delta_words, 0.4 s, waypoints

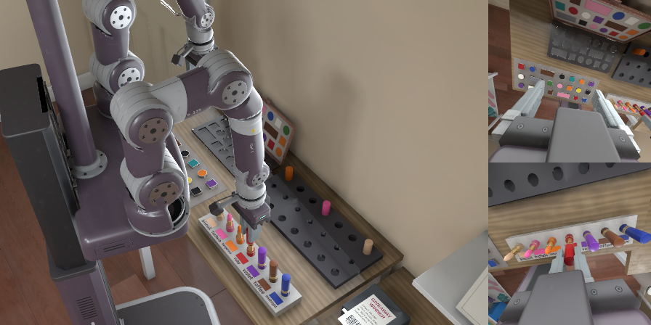R 8 1148 900, -1 100 -1, 57 0 -82, 20. L -118 1006 1310, 1 100 0, 64 0 -77, 94. Base. Camera 1260, 0 71 71, 100 1 0

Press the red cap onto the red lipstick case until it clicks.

R down 11 tipaway 0 close 20 L right 0 B500500500
